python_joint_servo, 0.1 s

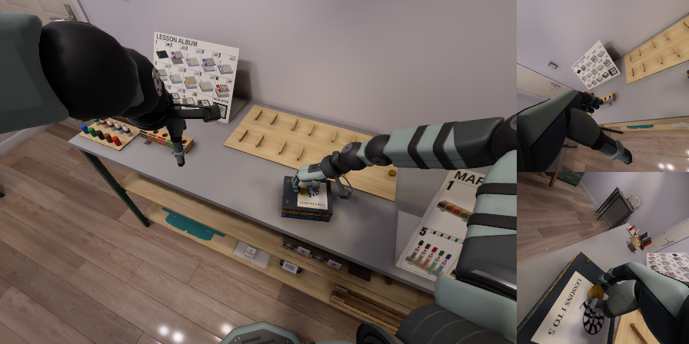R joints 123 46 21 102 5 -18 -90, 495 -241 870, -1 0 -100, 52 85 0, 20, tips 13 24 104, 20 57 105, 5 56 105, -9 34 51. L joints 158 13 53 110 53 -19 3, 476 60 1152, 0 0 -100, -100 0 0, 81, tips 13 10 103, 18 -89 104, 3 -89 105, -11 -90 102. Torso joints 729. Base. Camera 129 -18 1457, 62 -13 -77, -21 -98 0
right.servo_j([2.145, 0.808, 0.359, 1.774, 0.083, -0.312, -1.577])
right.gripper.move(0.020)
right.move_thumb(0.013, 0.024, 0.104)
right.move_index(0.020, 0.057, 0.105)
right.move_middle(0.005, 0.056, 0.105)
right.move_ring(-0.009, 0.034, 0.051)
left.servo_j([2.755, 0.226, 0.928, 1.914, 0.928, -0.333, 0.054])
left.gripper.move(0.081)
left.move_thumb(0.013, 0.010, 0.103)
left.move_index(0.018, -0.089, 0.104)
left.move_middle(0.003, -0.089, 0.105)
left.move_ring(-0.011, -0.090, 0.102)
torso.move(0.729)
base.move(0.000, 0.000, 0.000)

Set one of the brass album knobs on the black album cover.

right.servo_j([2.151, 0.805, 0.360, 1.773, 0.086, -0.316, -1.573])
right.gripper.move(0.004)
right.move_thumb(0.014, 0.033, 0.102)
right.move_index(0.019, 0.052, 0.104)
right.move_middle(0.005, 0.053, 0.104)
right.move_ring(-0.009, 0.034, 0.050)
